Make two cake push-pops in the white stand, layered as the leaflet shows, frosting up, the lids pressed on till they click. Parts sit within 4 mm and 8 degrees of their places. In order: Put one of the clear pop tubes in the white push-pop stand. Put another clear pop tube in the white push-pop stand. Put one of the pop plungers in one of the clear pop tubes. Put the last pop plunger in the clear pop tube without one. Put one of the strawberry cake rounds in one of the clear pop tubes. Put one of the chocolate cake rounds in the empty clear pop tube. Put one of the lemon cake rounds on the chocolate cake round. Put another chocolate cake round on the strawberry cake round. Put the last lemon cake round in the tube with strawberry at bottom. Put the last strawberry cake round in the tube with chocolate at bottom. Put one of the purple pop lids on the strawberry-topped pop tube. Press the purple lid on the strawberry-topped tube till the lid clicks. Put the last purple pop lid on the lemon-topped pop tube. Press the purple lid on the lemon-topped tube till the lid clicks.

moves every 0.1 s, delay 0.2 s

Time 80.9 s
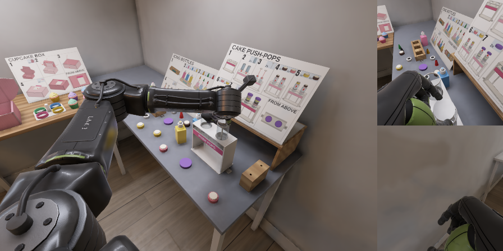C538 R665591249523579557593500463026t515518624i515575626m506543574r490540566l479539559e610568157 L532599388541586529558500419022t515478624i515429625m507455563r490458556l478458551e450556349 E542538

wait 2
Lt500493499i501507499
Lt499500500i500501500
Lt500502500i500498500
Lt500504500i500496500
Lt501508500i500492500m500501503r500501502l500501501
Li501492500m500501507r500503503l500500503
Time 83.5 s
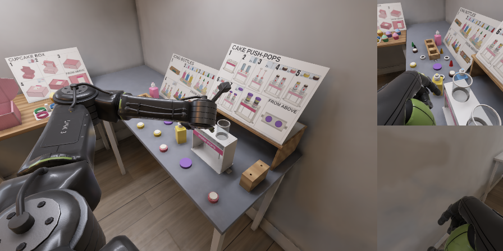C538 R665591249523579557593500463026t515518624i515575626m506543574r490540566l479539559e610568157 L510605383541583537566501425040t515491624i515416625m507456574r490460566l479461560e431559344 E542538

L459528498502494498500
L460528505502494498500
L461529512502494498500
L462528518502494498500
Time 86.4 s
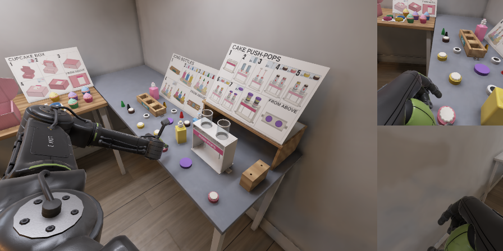C538 R665591249523579557593500463026t515518624i515575626m506543574r490540566l479539559e611568157 L469647407537576553582499443031t515486624i515422625m507456574r490460566l479461560e419567337 E542538

L500512500e501515497
Lt500499500e500512497
L499502499
hold
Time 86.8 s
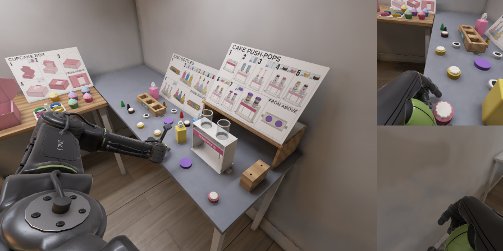C538 R665591249523579557593500463026t515518624i515575626m506543574r490540566l479539559e611568157 L470654408537576553582499443033t515487624i515420625m507456574r490460566l479461560e420573336 E542538

hold
L499498498t500495500i500505500
hold
L499498498t500495500i500505500
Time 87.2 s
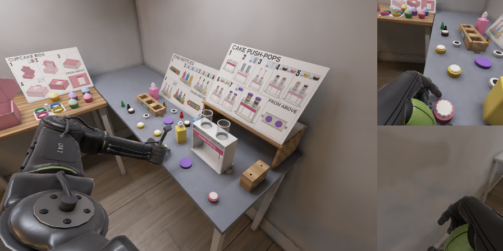C538 R665591249523579557593500463026t515518624i515575626m506543574r490540566l479539559e611568158 L470654408537576553582499443032t515485624i515421625m507456574r490460566l479461560e420573336 E542538

Lt500496500i500505500
Lt500496500i500505500
Lt500496500i500505500
Lt500496500i500505500
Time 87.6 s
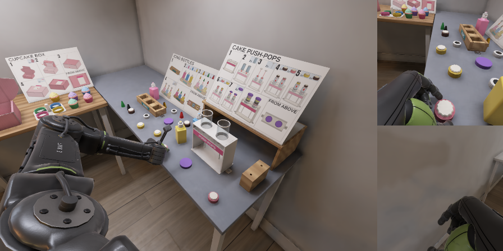C538 R665591249523579557593500463026t515518624i515575626m506543574r490540566l479539559e611568158 L470654407537576553582499443023t515480625i515428626m507456574r490460566l479461560e420573336 E542538

Lt500499500i500502500
Lt500495499i500506499m500500499r500499499l500500499
Lt500494499m500500497r500500497l500500497
Lt501492499i501507499
Lm500500497r500500497
Lm500500497r500500497l500500498
Lt500494499m500500497l500500498
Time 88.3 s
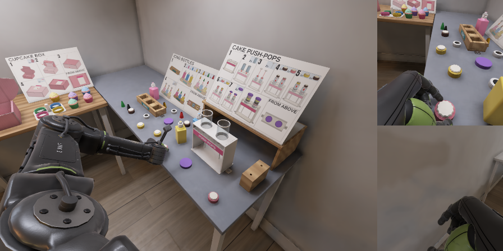C538 R665591249523579557593500463026t515518624i515575626m506543574r490540566l479539559e611568158 L470654408537576553582499443019t515477625i515430626m507456571r490460563l479460557e420573336 E542538

L499497499m500500497r500499498l500499498
L500490499
L501481499
L504473497500501500500r500499499l500500499
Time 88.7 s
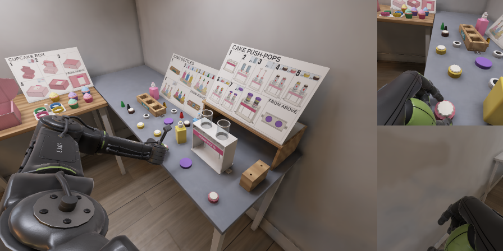C538 R665591249523579557593500463026t515518624i515575626m506543574r490540566l479539559e611568157 L470652407538576553582499443018t515476625i516431626m507456567r490459560l478460555e419572336 E542538

L508469495500503500500
L517465491501504500500
L525463488501506500500
L530463486500507500500
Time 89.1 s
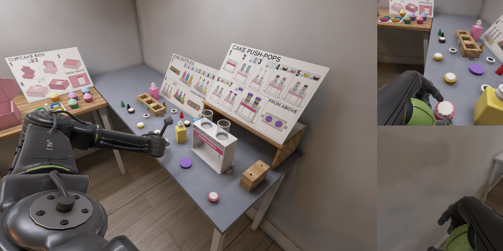C538 R665591249523579557593500463026t515518624i515575626m506543574r490540566l479539559e611568158 L474639405539576552580500440017t515476624i516431626m507456567r490458559l478460554e416568335 E542538

L532464485500508500500
L533464484500508500500
L533465484500508500500
L533465484500508500500t501494499i500507498
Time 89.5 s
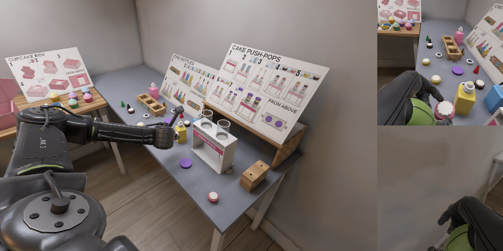C538 R665591249523579557593500463026t515518624i515575626m506543574r490540566l479539559e611568158 L488623399545576548573500432017t515476624i516432626m507456567r490458559l478460554e416565335 E542538

L533465484500508500500e511495508
L533465485500508500500
L533465485500508500500
L532466485500507500500
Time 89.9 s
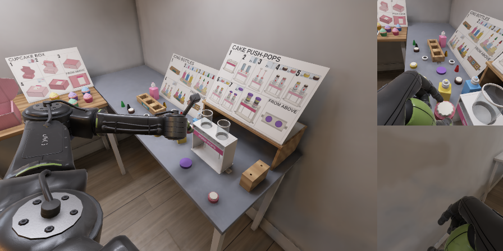C538 R665591249523579557593500463026t515518624i515575626m506543574r490540566l479539559e611568158 L503608392550576542564500423017t515476624i515433625m507456567r490458559l478460554e421564339 E542538

L530468486501507500500
L525473488501506500500
L519479490500505499500
L510488494
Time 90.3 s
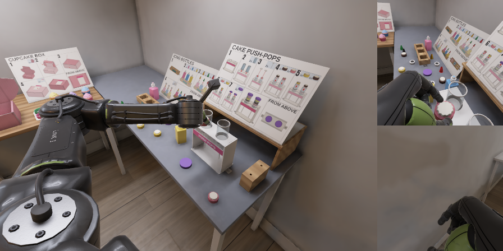C538 R665591249523579557593500463026t515518624i515575626m506543574r490540566l479539559e610568158 L516595386553576537556501417016t515476624i515433625m507456567r490458559l478460554e428563343 E542538

L502495498500501500500
hold
hold
hold
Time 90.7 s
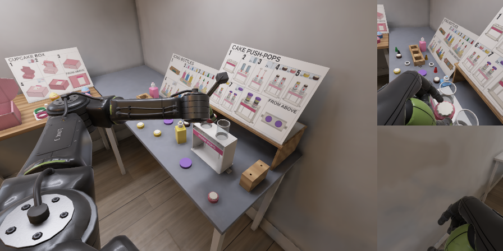C538 R665591249523579557593500463026t515518624i515575626m506543574r490540566l479539559e610568157 L519592384555576535554501416016t515476624i515433625m507456567r490458559l478460554e430563343 E542538

hold
L499500500
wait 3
L509501502
L519502505
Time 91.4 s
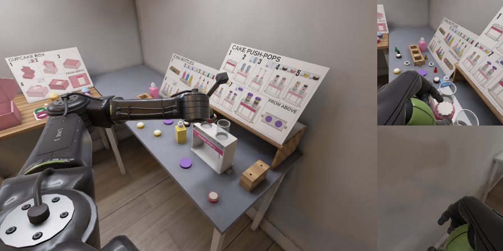C538 R665591249523579557593500463026t515518624i515575626m506543574r490540566l479539559e610568157 L519592384555576535554501416016t515476624i515433625m507456567r490458559l478460554e430563343 E542538

L523503506e522503508
L521503505e521501507
L516503503
L511506502
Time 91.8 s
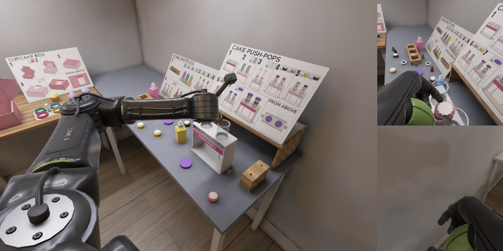C538 R665591249523579557593500463026t515518624i515575626m506543574r490540566l479539559e610568157 L527594387555576535554500416016t515476624i515433625m507456567r490458559l478460554e439565347 E542538

L506506501
L502508501
L499507500
L499506500
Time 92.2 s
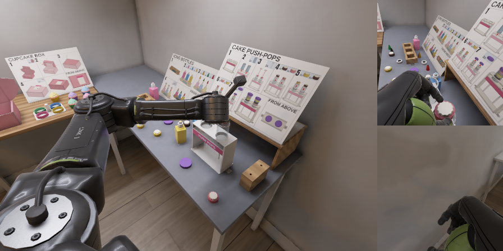C538 R665591249523579557593500463026t515518624i515575626m506543574r490540566l479539559e610568157 L532596388555576535554501416016t515476624i515433625m507456567r490458559l478460554e443566347 E542538

L499503499
Lt500493498i501505499
hold
hold
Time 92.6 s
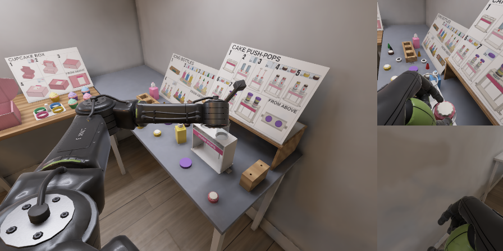C538 R665591249523579557593500463026t515518624i515575626m506543574r490540566l479539559e610568157 L532599388555576535554501416016t515476624i515433625m507456567r490458559l478460554e443567347 E542538

Lt500497500i500503500
Lt501501501i500501500
Lt500503501i500498500
Lt500504500i500496500
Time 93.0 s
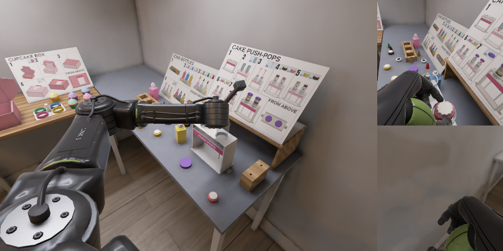C538 R665591249523579557593500463026t515518624i515575626m506543574r490540566l479539559e610568157 L532599388555576535554501416016t515476624i515432625m507456567r490458559l478460554e443567347 E542538

L499499500t500508500i500491500m500500502r500500502l500500501
Li500492500m500500504r500502503l501501503
Lt500504500m500500506r500502503l501502503
Lr500502503l501501503
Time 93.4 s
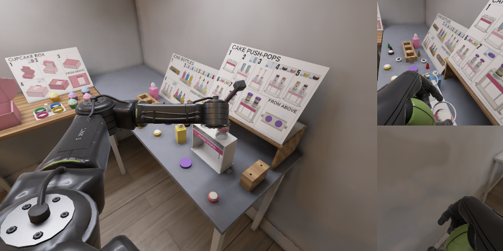C538 R665591249523579557593500463026t515518624i515575626m506543574r490540566l479539559e610568157 L532599388555576535554501416026t515482625i515426626m507456568r490459560l478460554e443567347 E542538

Lm499500503r500500502l500500502
Lr500500502l500500502
Lm500500501
Lm500500501r500500502l500500502
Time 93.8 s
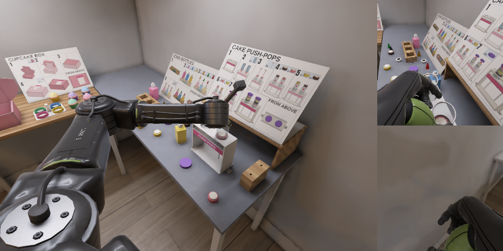C538 R665591249523579557593500463026t515518624i515575626m506543574r490540566l479539559e610568157 L532599388555576535554501416030t515484625i515422625m506457574r490461565l479461559e443567347 E542538

Ll500500501
Lr500499501
hold
L498493499
L496482499
L491472498500503500500
L482468496499508501500
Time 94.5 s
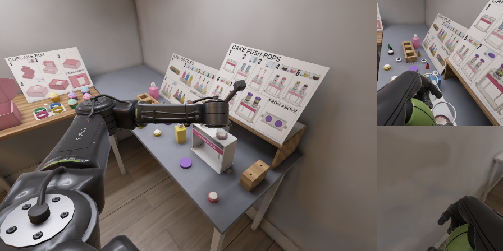C538 R665591249523579557593500463026t515518624i515575626m506543574r490540566l479539559e610568157 L532597387555576535554501416030t515484625i515422625m506457574r490460566l479461560e442566347 E542538

L475469494499511502500
L472473493499511502500
L474477494499510501500
L478482495498509501500
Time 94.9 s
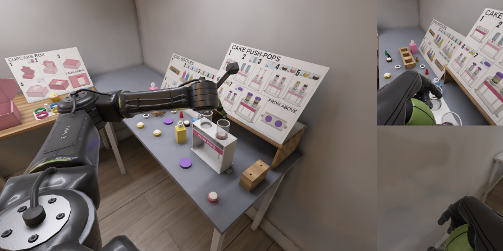C538 R665591249523579557593500463026t515518624i515575626m506543574r490540566l479539559e610568157 L524584386557577528543501410030t515484625i515422625m506457574r490460566l479461560e430560343 E542538

L485487496499507501500
L493493498
hold
hold
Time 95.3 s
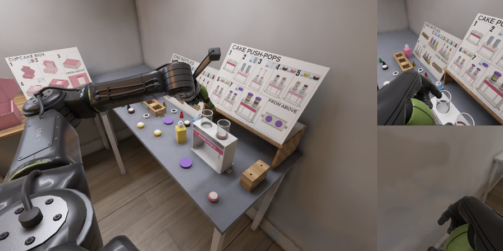C538 R665591249523579557593500463026t515518624i515575626m506543574r490540566l479539559e611568158 L516577384559578520533500405030t515484625i515422625m506457574r490460566l479461560e422558339 E542538

B500502499
B500509497
B501520495
B502530492
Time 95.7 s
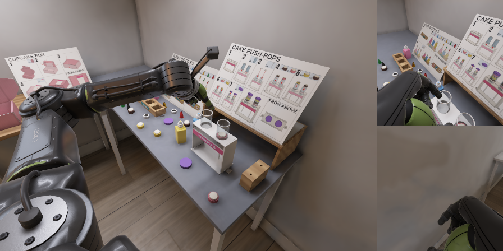C538 R665591249523579557593500463026t515518624i515575626m506543574r490540566l479539559e609568158 L516577384559579520532500405030t515484625i515422625m506457574r490460566l479461560e420558340 E542538

B502539489
B503547486
B503553484
B503557483
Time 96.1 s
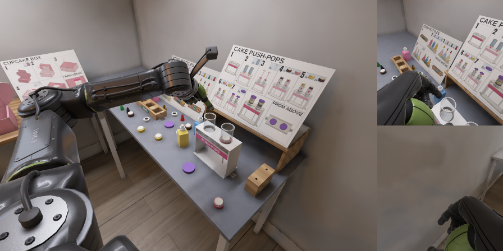C538 R664591250523579557593500463026t515518624i515575626m506543574r490540566l479539559e608568160 L515577384559578520533500405030t515484625i515422625m506457574r490460566l479461560e419558342 E542538

B504560483
B504562482
B504561482
B504558483
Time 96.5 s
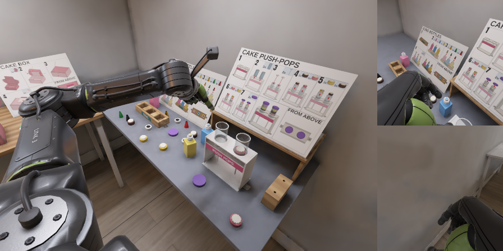C538 R665591249523579557593500463026t515518624i515575626m506543574r490540566l479539559e608568160 L516577384559578520533500405030t515484625i515422625m506457574r490460566l479461560e420558343 E542538

B503554485
B502549486
B502541488
B502532491
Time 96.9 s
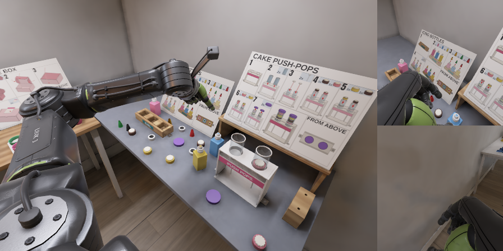C538 R665591249523579557593500463026t515518624i515575626m506543574r490540566l479539559e609568158 L516578383559578520532500405030t515484625i515422625m506457574r490460566l479461560e421558341 E542538

L502498497 B502523494
B501513496
hold
hold
